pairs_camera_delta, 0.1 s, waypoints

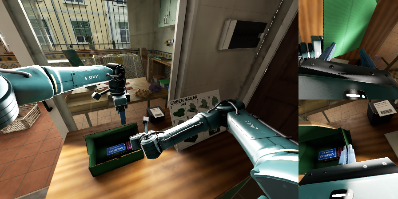R -55 188 559, -30 14 94, 93 -18 33, 2. L -130 79 506, 0 87 49, -40 -45 80, 75. Base. Camera 581, 0 -87 -50

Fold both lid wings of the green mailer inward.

R: position x=+0 y=+0 z=+0 rotation rx=-0.1 ry=-0.3 rz=+0.1 grip=-2 | L: position x=-1 y=+0 z=+1 rotation rx=+0.7 ry=-0.1 rz=+0.1 | base forward=+0 left=+0 turn_left=+0.0
